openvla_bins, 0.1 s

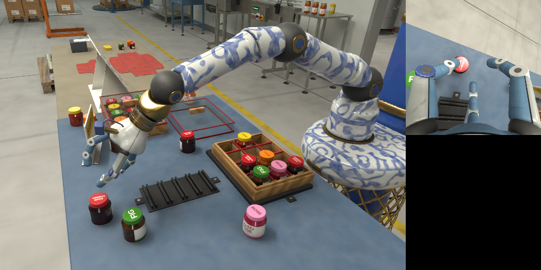R -234 86 698, -63 74 22, -27 -48 83, 58, tips 0 -37 147, 32 19 147, -32 18 146. Base. Camera 545, 2 -87 -49

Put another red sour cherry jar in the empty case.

128 133 132 128 128 130 104 128 128 128 128 128 128 128 128 128 128 128 128
